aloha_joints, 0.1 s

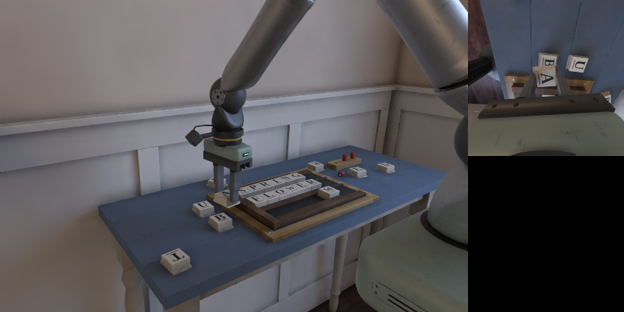R joints -37 32 -9 113 9 36 -77, 452 233 882, 0 1 -100, 99 16 0, 39. Torso joints 521. Base. Camera -154 639 1212, 78 -55 -31, -57 -82 1
[-0.642, 0.557, -0.159, 1.966, 0.151, 0.624, -1.351, 0.35, 0.521, 0.000, 0.000, 0.000]

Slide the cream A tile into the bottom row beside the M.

[-0.552, 0.487, -0.179, 2.079, 0.149, 0.589, -1.440, 0.27, 0.521, 0.000, 0.000, 0.000]
